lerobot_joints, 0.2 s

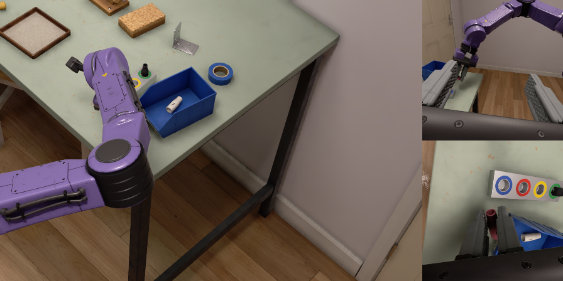R joints 116 48 55 105 76 60 -70, 567 -182 74, 34 17 -92, 87 31 38, 17. L joints 143 75 36 121 26 -59 91, 422 127 290, 1 -100 -7, -99 0 -13, 94. Torso joints 772. Camera -236 -857 1276, 56 29 -78, 58 -81 11
{"right_j1.pos": 116.4, "right_j2.pos": 47.6, "right_j3.pos": 54.8, "right_j4.pos": 105.4, "right_j5.pos": 76.2, "right_j6.pos": 59.7, "right_j7.pos": -70.2, "right_grip.pos": 18, "left_j1.pos": 143.1, "left_j2.pos": 75.2, "left_j3.pos": 35.9, "left_j4.pos": 121.0, "left_j5.pos": 26.1, "left_j6.pos": -58.7, "left_j7.pos": 91.2, "left_grip.pos": 100, "t1.pos": 772.0}

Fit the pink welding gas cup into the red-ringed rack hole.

{"right_j1.pos": 112.9, "right_j2.pos": 53.4, "right_j3.pos": 58.3, "right_j4.pos": 108.8, "right_j5.pos": 70.9, "right_j6.pos": 48.7, "right_j7.pos": -47.7, "right_grip.pos": 0, "left_j1.pos": 143.0, "left_j2.pos": 75.1, "left_j3.pos": 35.9, "left_j4.pos": 121.0, "left_j5.pos": 26.1, "left_j6.pos": -58.6, "left_j7.pos": 91.1, "left_grip.pos": 100, "t1.pos": 772.0}
